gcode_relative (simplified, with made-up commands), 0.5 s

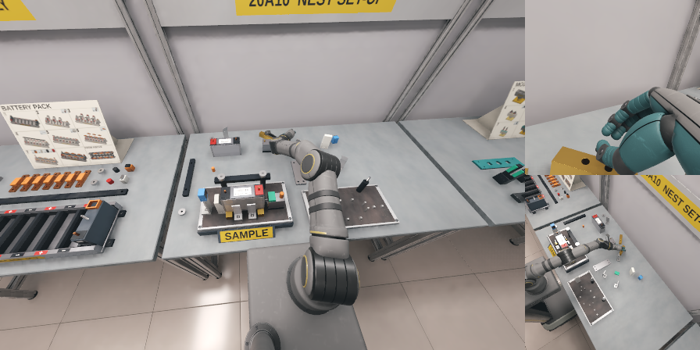R 747 -51 57, 66 1 -75, 39 -86 33, 10, tips 14 33 100, 17 52 103, 4 59 103. Base. Head -6 53. Camera 14 152 690, 60 -6 -80, -10 -100 0

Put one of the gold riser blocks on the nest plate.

G91 G1 X2.1 Y0.9 Z-11.7 A10.1 B10.7 C6.7 S35.2
M100 (thumb) -2.4 -23.2 6.5
M100 (index) 1.0 15.0 4.1
M100 (middle) 0.5 7.3 2.6
